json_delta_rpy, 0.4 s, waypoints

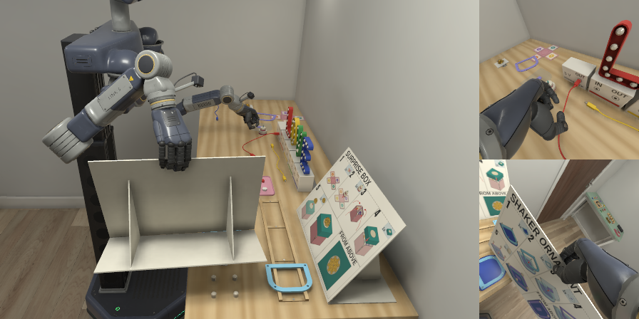R 265 -567 1222, -5 9 -99, 46 -88 -11, 0, tips 18 47 122, 20 59 126, 3 53 125, -12 48 119, -28 54 110. L 558 302 938, 37 -26 -89, -51 -86 3, 9, tips 17 -30 106, 18 -64 108, 7 -44 74, -10 -40 66, -22 -39 59. Base. Camera 347 -1366 1667, 7 88 -47, 100 -6 4

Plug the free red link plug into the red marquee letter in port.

{"right": {"position": {"x": 0.4, "y": -0.6, "z": 0.5}, "rotation": {"roll": -0.1, "pitch": 0.0, "yaw": 0.0}, "thumb": {"thumb_x": -7.0, "thumb_y": 29.2, "thumb_z": -18.2}, "index": {"index_x": -0.9, "index_y": -27.9, "index_z": -14.0}, "middle": {"middle_x": 1.2, "middle_y": -10.1, "middle_z": -5.4}, "ring": {"ring_x": 0.5, "ring_y": -3.2, "ring_z": -1.8}, "little": {"little_x": 0.5, "little_y": -0.5, "little_z": 0.0}}, "left": {"position": {"x": -75.1, "y": -28.2, "z": -14.4}, "rotation": {"roll": 1.2, "pitch": -1.1, "yaw": -26.3}, "thumb": {"thumb_x": 0.0, "thumb_y": 0.2, "thumb_z": 0.0}, "index": {"index_x": -0.3, "index_y": 0.0, "index_z": -0.1}, "middle": {"middle_x": 0.0, "middle_y": 0.0, "middle_z": 0.1}, "ring": {"ring_x": -0.1, "ring_y": 0.0, "ring_z": -0.6}, "little": {"little_x": 0.0, "little_y": -0.1, "little_z": 0.1}}, "base": {"forward": 0.1, "left": -0.1, "turn_left": 0.0}}
